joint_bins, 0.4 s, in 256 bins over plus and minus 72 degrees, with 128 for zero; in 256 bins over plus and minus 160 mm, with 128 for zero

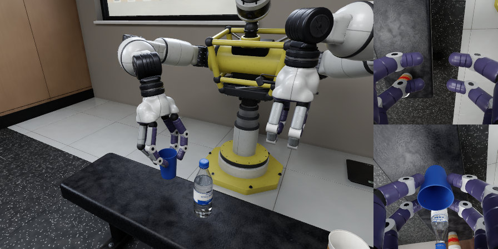R joints 112 19 -100 72 -72 74 68, 888 -57 594, 7 25 -97, -96 29 0, 44, tips 30 -35 234, 29 35 234, -29 35 234, -29 -35 234. L joints 123 40 -99 91 -72 96 -131, 770 322 710, 0 0 -100, -100 2 0, 46, tips 30 36 211, 29 -36 210, -29 -35 210, -29 36 211. Torso joints 213. Camera 1478 376 1070, -78 -46 -43, -50 86 -1

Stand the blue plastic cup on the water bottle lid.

132 127 127 126 132 130 127 37 128 128 128 128 128 128 128 128 128 128 128 128 128 128 128 128 128 128 128 58 128 128 128 128 128 128 128 128 128 128 128 128 126
